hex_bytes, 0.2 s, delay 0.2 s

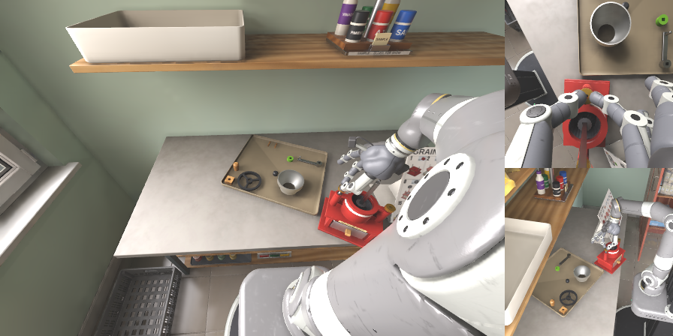R 307 465 364, -28 95 13, 43 0 90, 4, tips 0 -16 176, 30 93 177, 0 11 178, -30 93 177. Base. Camera 1504, 0 73 68, 100 0 0

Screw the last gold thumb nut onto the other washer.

7EE7FF83B800800800FFF800800800800800800800800800800800800800800800
